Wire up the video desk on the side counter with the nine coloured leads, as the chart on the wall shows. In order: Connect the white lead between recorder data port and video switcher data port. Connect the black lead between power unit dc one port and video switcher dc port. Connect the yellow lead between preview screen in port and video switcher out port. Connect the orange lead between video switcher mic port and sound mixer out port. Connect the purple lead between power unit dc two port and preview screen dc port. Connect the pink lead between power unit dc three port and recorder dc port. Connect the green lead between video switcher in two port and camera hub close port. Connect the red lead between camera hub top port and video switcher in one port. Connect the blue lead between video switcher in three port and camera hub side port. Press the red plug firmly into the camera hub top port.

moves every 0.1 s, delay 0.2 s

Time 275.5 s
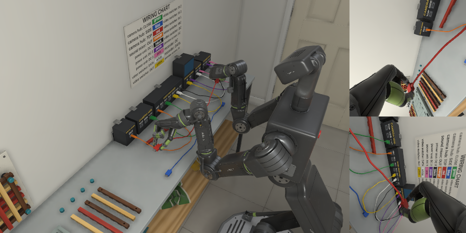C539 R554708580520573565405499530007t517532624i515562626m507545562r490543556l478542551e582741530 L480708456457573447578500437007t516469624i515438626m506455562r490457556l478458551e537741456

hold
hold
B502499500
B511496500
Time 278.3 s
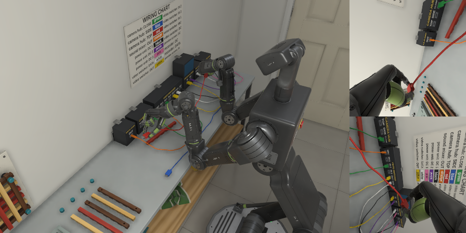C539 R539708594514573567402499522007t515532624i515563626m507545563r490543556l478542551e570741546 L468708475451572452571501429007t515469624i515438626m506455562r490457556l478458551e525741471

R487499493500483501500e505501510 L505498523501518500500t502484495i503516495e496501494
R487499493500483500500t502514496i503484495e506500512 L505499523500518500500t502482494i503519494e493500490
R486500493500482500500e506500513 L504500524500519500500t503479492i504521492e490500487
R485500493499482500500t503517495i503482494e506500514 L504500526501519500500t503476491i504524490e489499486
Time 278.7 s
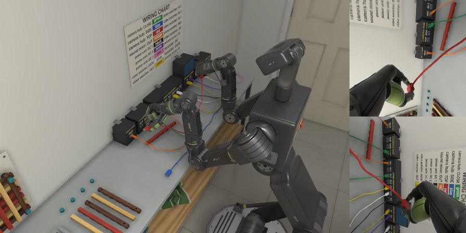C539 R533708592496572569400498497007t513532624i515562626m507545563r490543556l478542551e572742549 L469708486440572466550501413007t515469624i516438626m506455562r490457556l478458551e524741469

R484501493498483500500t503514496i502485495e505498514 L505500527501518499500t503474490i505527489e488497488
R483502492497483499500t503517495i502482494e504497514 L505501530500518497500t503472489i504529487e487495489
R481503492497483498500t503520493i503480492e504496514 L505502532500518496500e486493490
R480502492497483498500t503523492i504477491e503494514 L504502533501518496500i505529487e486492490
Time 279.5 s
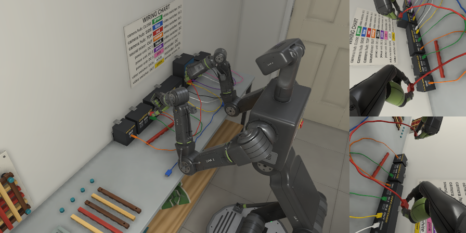C539 R513711585465578552417500444007t514532624i515561625m507545563r490543556l478542551e576738564 L473711517436577503493498400006t513468624i518439626m506455562r490457556l478458551e511736459

R481507494497483499500e504493514 L503506531501517497500e486487492
R481511496498484501500e508496513 L501511529502517498500e488490489
R483520499500487503500e516503513 L496520524503515501500e494499485
R485531502502489505500e524510511 L492530518504513504500t506472489e503510485
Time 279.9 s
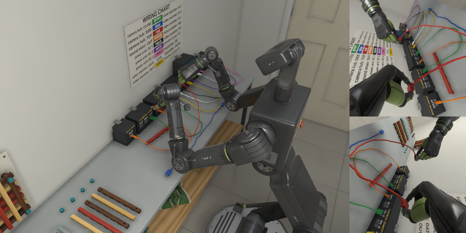C539 R504715582455580538434499425007t514532624i515561625m507545563r490543556l478542551e578735570 L474715532443580519467499405006t514468624i518439626m506455562r490457556l478458551e505730455

R486541505504490507500e525517502 L490541512505510507500
R487545507505492508500 L487546509505508508500
R488545507504494507500 L486545507504506507500
R488541508503496505500 L486541506503504505500t507475490i503526489
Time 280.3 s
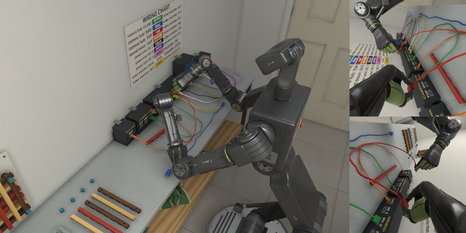C539 R496731584442574534447498415007t514532624i515561625m507545563r490543556l478542551e588741571 L470732539441574533452501412006t514468624i518439626m506455562r490457556l478458551e509737448

R488537507 L487538506502502503500t507472488i503529487
R488534506501500502500 L488535507t506475490i504525489
R490530506 L491530506t502473489i505526489
R492524505 L492524504t501472489i506528488
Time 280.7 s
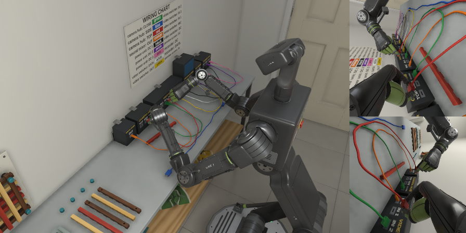C539 R490748588438570534450498413007t514532624i515561625m507545563r490543556l478542551e591745568 L463749542439570537449501414006t519468624i515439626m506455562r490457556l478458551e513742446

R495516503500500500500 L494517503t500475491i505525490
R497509501t504521493i504480493 L497510502t499483495i503517494
R499503500t503513496i502488496m500500499 L500504500t498487496i502514495
R500500500
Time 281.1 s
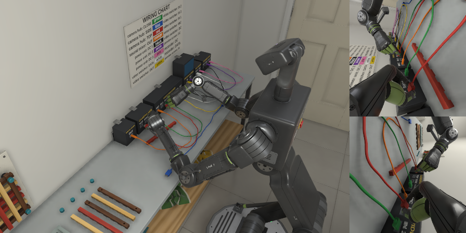C539 R488757589437570534450497413007t514532624i515561625m507545563r490543556l478542551e591746567 L460757544439570537449501414006t519468624i515439626m506455562r490457556l478458551e514743447

hold
Lt499486496
hold
R501498499
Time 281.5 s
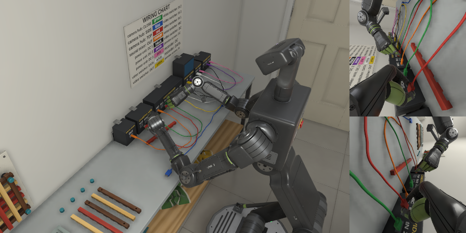C539 R487757590437570534450497413007t516532624i515562626m507545562r490543556l478542551e591746567 L460758544439570537449501414007t518469624i515438626m506455562r490457556l478458551e514743447

hold
hold
hold
hold
hold
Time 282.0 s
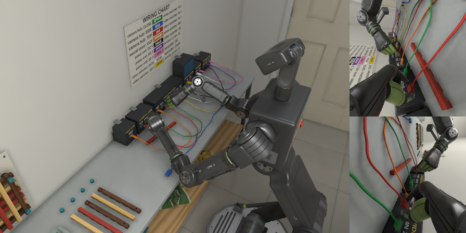C539 R487757590437570534450497413007t516532624i515562626m507545562r490543556l478542551e591746567 L460758544439570537449501414007t516469624i515439626m506455562r490457556l478458551e514743447

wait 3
R499500500499499498500 L499500501499502500500
R497501502499498495500 L497501502497503500500t499486496
R494502503498496491500 L496503504495504500500
R494503503497496489500 L495503504493505500500
R495502503497497490500 L496502503494504500500e488486507
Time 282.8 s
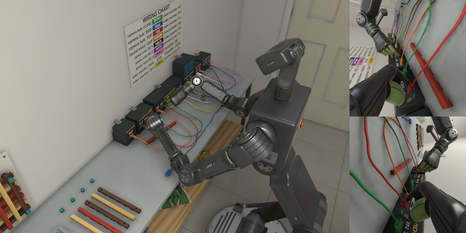C539 R487758590439573533451498413007t516532624i515562626m507545562r490543556l478542551e589744568 L459758545440571537447499415007t516469624i515439626m506455562r490457556l478458551e513741448

R497501502498497493500t500513497i502486496m500500501 L497501501496502500500t501484495i503516495e490488502
R499499500 Lt501485496i502514496
Rt500513496 L501498499500501500500
hold
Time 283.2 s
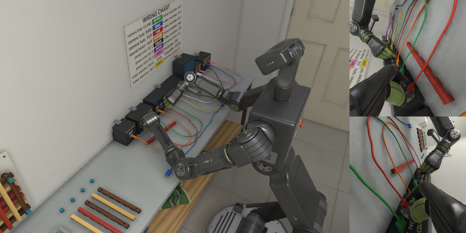C539 R484760592449582526457501410007t515531624i515562626m507545562r490543556l478542551e581736571 L457760546442574534442492419007t515469624i516439626m506455562r490457556l478458551e508736451

Lt501486496
hold
hold
hold
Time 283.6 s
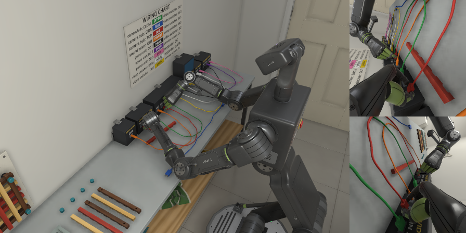C539 R484760591449582526457501410007t515532624i515562626m507545563r490543556l478542551e581736571 L457760546442574534442492419007t515469624i515438626m506455562r490457556l478458551e508736451

L500499499501499498500
L500499498502497497500
L500500498503497497500
L499500498503497497500
hold
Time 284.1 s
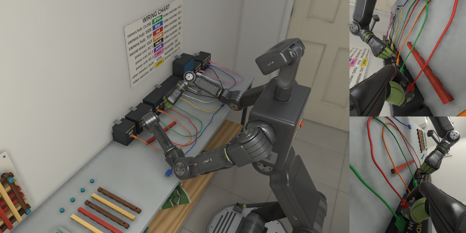C539 R484760591449582526457501410007t515532624i515562626m507545563r490543556l478542551e581736571 L457760546443575534444495417007t515469624i515438626m506455562r490457556l478458551e509736451

hold
hold
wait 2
R500499499497501500500 L501498499
R500499500495501501500 L501498499501500500500
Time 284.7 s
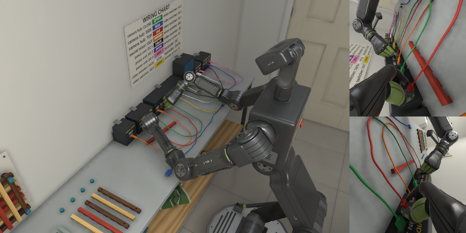C539 R484760591449582526457501410007t515532624i515562626m507545563r490543556l478542551e581736571 L457761546444576535445498416007t515469624i515438626m506455562r490457556l478458551e509737450

R498498501496501501500 L499498500
R497498502497501501500 L497498501
R496499502 L497498502
R497499502 L497498501
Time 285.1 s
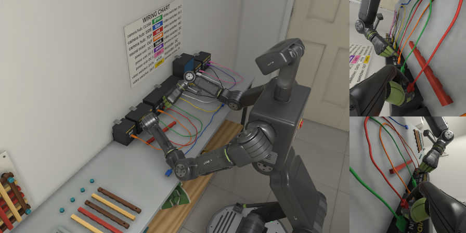C539 R483760592449583522455496411007t515532624i515562626m507545563r490543556l478542551e580735571 L456761546444575535445499416007t515469624i515438626m506455562r490457556l478458551e509737450

R497499502t502514496i503485495 L496499501t502485495i503517495
R496499503t501517495i503482494 L496499501t502482494i503519493
Rt501520493i503479492 L496499501t502479493i504522492
R497499503t500523492i503477491 Lt501477491i504525490
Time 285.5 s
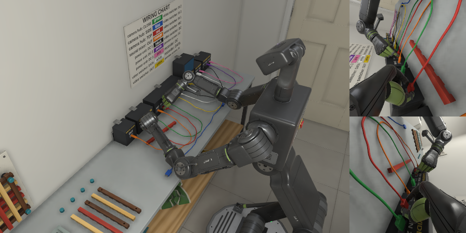C539 R482760592448583521455494411007t516532624i516562626m507545563r490543556l478542551e579733572 L455760547445576535445499416007t516468624i515438626m506455562r490457556l478458551e509735452

Rt501525490i505475489 L496500500t501474490i505527489
Rt501527489i505472488 Lt501472488i504529487
hold
hold
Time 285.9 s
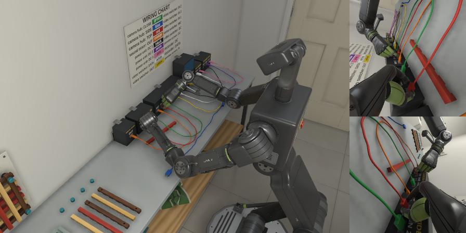C539 R482760592448583520456494411006t517532624i515562625m507545563r490543556l478542551e578733572 L455760547445576535445499416006t517468624i517438626m506455562r490457556l478458551e508735452

Rt500527489
hold
hold
hold
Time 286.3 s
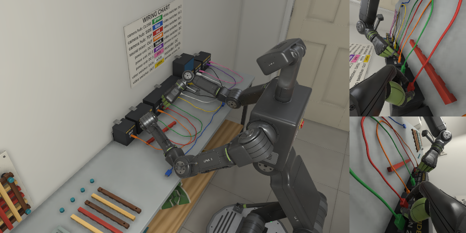C539 R482760593448583520455494411006t517532624i517562626m507545563r490543556l478542551e578733572 L455760547445576535445499416006t516468624i515438626m506455562r490457556l478458551e508735453

L496499500
R497499502 L495499501
R496499502 L494499501
R495499503 L493500502
R495499503 L492500502
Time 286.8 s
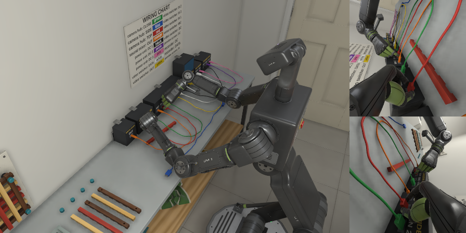C539 R482760593448583520455494411006t517532624i517562626m507545563r490543556l478542551e578732572 L455760547445576535445499416006t517467624i515438626m506455562r490457556l478458551e508735453

R494499504 L491500502
R493500505 L490500502t498473489i506530486
R492501505 L489501502
R492501505 L489501502
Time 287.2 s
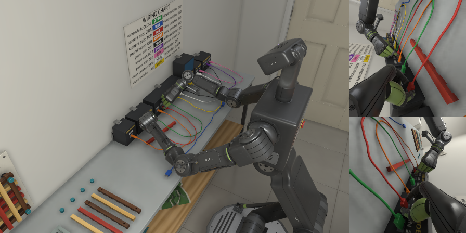C539 R481759593448583520456494411006t517533624i518562626m507545563r490543556l478542551e577731572 L454760548445576535445499417005t519467624i515438626m506455562r490457556l478458551e508734454

R494501504 L491501502
Lt501474489
hold
hold
